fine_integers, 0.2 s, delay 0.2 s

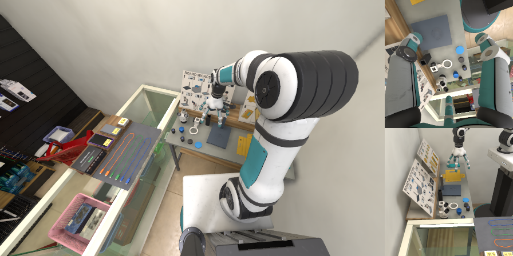R 521 28 334, 0 0 -100, 2 100 0, 158, tips 0 -88 147, 83 -27 147, 52 71 147, -52 71 147, -83 -27 147. Base. Camera 14 183 927, 57 -3 -82, -5 -100 0
52129,2779,33397,-326,-31379,45,15810,0,-8763,14680,8307,-2692,14692,5159,7116,14689,-5160,7116,14689,-8308,-2691,14692,0,0,0

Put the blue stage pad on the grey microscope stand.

51013,5402,25861,-2357,-31344,89,12954,0,-7359,14688,6723,-2192,14701,4173,5682,14702,-4174,5683,14702,-6724,-2192,14701,1,4,0
